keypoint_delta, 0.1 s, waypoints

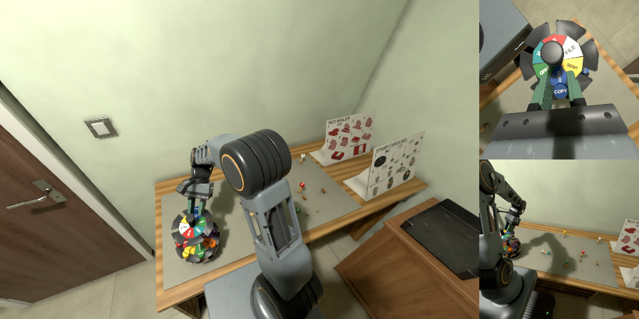R -156 531 325, -12 77 -62, -99 -1 17, 27. Base. Camera 764, 0 66 75, 100 0 0

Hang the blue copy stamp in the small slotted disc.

R500500500511500498490500502 B500500500
